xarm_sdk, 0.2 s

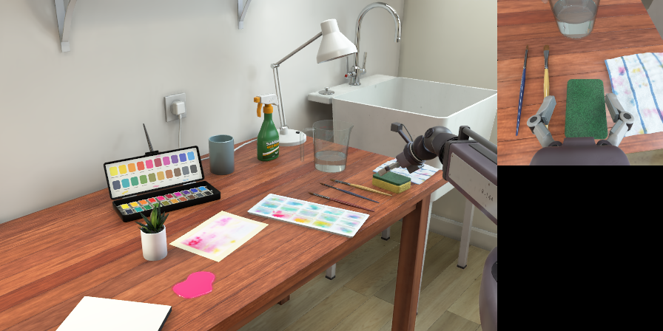R 356 -530 53, 64 -40 -65, -50 -86 4, 70. Camera 296 933 613, 30 -89 -36, -95 -31 -2
arm.set_servo_cartesian([356.2, -529.8, 53.3, 176.7, -49.2, -27.6])
arm.set_gripper_position(850)

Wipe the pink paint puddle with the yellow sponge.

arm.set_servo_cartesian([351.5, -532.6, 48.2, 180.1, -47.5, -31.1])
